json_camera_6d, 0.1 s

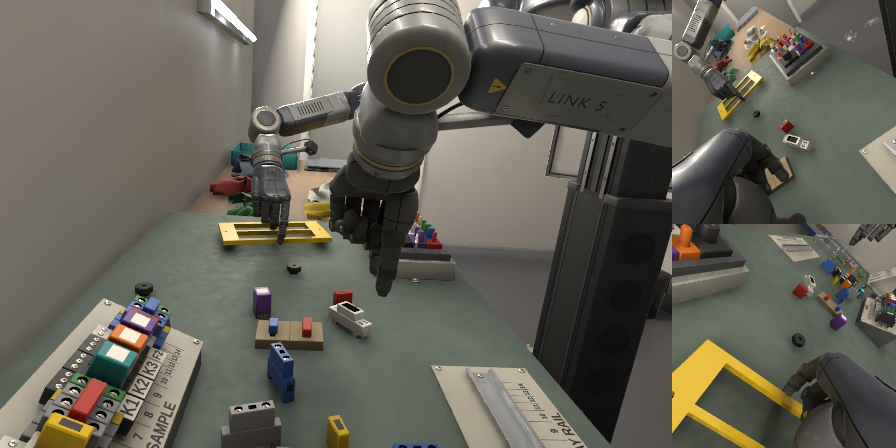R -123 18 989, -7 96 26, 30 27 -92, 42, tips 15 7 124, 15 83 126, 6 44 63, -10 42 57, -22 41 52. L 45 48 485, -8 96 28, 6 28 -96, 21, tips 15 -21 124, 15 -72 126, 6 -43 74, -10 -40 66, -21 -39 60. Base. Camera 1179, 8 -96 -28
{"right": {"position": [-0.123, 0.018, 0.989], "rotation": [0.952, -0.014, 0.305, 0.298, 0.270, -0.916], "gripper": 0.042, "thumb": [0.015, 0.007, 0.124], "index": [0.015, 0.083, 0.126], "middle": [0.006, 0.044, 0.063], "ring": [-0.010, 0.042, 0.057], "little": [-0.022, 0.041, 0.052]}, "left": {"position": [0.045, 0.048, 0.485], "rotation": [0.995, 0.059, 0.082, 0.062, 0.280, -0.958], "gripper": 0.021, "thumb": [0.015, -0.021, 0.124], "index": [0.015, -0.072, 0.126], "middle": [0.006, -0.043, 0.074], "ring": [-0.010, -0.040, 0.066], "little": [-0.021, -0.039, 0.060]}, "base": [0.000, 0.000, 0.000]}

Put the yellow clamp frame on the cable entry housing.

{"right": {"position": [-0.115, -0.023, 0.978], "rotation": [0.944, -0.022, 0.328, 0.322, 0.270, -0.908], "gripper": 0.027, "thumb": [0.016, 0.035, 0.121], "index": [0.017, 0.057, 0.121], "middle": [0.006, 0.045, 0.062], "ring": [-0.011, 0.042, 0.056], "little": [-0.021, 0.041, 0.052]}, "left": {"position": [0.045, 0.048, 0.484], "rotation": [0.995, 0.060, 0.082, 0.062, 0.280, -0.958], "gripper": 0.021, "thumb": [0.015, -0.021, 0.124], "index": [0.015, -0.072, 0.126], "middle": [0.006, -0.044, 0.074], "ring": [-0.010, -0.040, 0.066], "little": [-0.021, -0.039, 0.060]}, "base": [0.000, 0.000, 0.000]}
